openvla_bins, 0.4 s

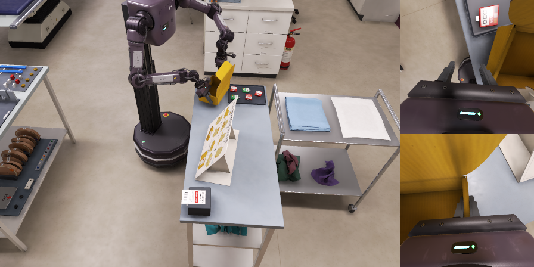R 77 -214 1982, 57 73 37, -44 66 -62, 9. L 151 -439 2143, 4 69 72, -41 67 -62, 60. Base. Camera 2181, 1 -68 -73

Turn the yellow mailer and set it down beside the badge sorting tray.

128 128 128 128 128 128 0 128 128 128 128 128 128 140 127 213 83
